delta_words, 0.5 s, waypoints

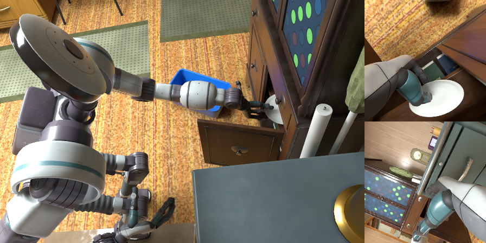R -260 1060 359, 32 -22 92, 94 1 -33, 119, tips 21 -14 152, 30 130 154, 6 130 155. L 262 1371 899, 96 27 1, 27 -96 0, 21, tips 22 -26 153, 30 -67 155, 6 -68 155. Camera 1778, -12 84 53, 99 14 0

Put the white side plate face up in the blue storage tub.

Rt500500500i500500500m500500500 L up 10 close 21t502465491i499519491m500509495
